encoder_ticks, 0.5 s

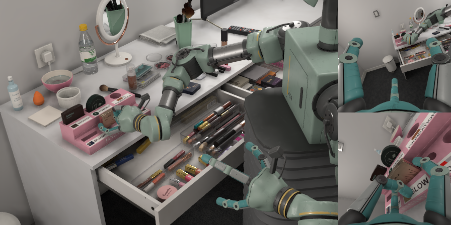R joints 72 26 -100 91 56 -145 -12, 652 -293 77, 68 -72 -15, -13 8 -99, 73, tips 0 28 101, 46 26 147, -45 26 147. L joints 0 33 50 140 -97 94 -125, 344 267 258, 61 -79 -7, -76 -61 22, 142, tips 0 82 147, 71 -41 147, -71 -41 147. Torso joints 256. Base. Camera 482 1070 953, -2 -83 -55, -100 7 -6
2865,2349,907,3085,2691,399,1910,73,0,28,101,46,26,147,-45,26,147,2053,2423,2617,3640,940,3120,629,142,0,82,147,71,-41,147,-71,-41,147,256,0,0,2048

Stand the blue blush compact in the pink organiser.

2821,2441,1123,3291,2991,189,1953,73,0,28,103,46,26,147,-46,26,147,2053,2423,2617,3642,940,3120,629,142,0,82,147,71,-41,147,-71,-41,147,256,0,0,2048
